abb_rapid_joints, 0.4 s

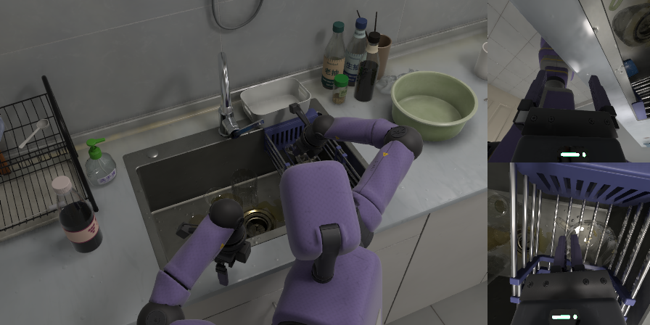R joints 65 116 -78 102 -92 40 22, 270 -510 168, 42 -25 -87, -48 -87 1, 7. L joints 103 6 -72 111 -80 106 -74, 271 -49 263, 0 0 -100, 0 -100 0, 68. Torso joints 226. Camera 5 443 1193, 28 -61 -74, -92 -39 -3
T_ROB_R: MoveAbsJ [65.1,115.9,-78.3,102.5,-91.9,40.0,22.4], vmax, fine, tool0;
T_ROB_R: g_MoveTo 6.6;
T_ROB_L: MoveAbsJ [103.3,6.4,-72.2,110.6,-80.0,105.6,-73.9], vmax, fine, tool0;
T_ROB_L: g_MoveTo 68.0;
Set_torso [226.0];

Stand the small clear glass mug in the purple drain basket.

T_ROB_R: MoveAbsJ [64.9,115.9,-78.3,102.8,-92.8,39.7,23.2], vmax, fine, tool0;
T_ROB_R: g_MoveTo 23.5;
